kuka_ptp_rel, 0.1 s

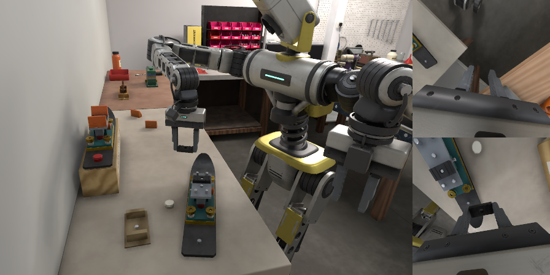R joints 100 32 -100 113 96 -83 35, 377 -86 126, 0 -1 -100, 72 -70 0, 49. L joints 47 80 -23 116 95 -115 -135, 334 388 216, -1 0 -100, -21 98 0, 34. Torso joints 425. Base. Camera 786 555 514, -55 -72 -42, -81 59 3

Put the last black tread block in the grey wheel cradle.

R: PTP_REL {A1 -0.24, A2 -4.60, A3 0.30, A4 -4.12, A5 0.36, A6 0.08, A7 -0.80}
R: GRIP(39.2)
L: PTP_REL {A1 0.07, A2 -0.03, A3 0.03, A4 0.04, A5 0.03, A6 -0.09, A7 0.07}
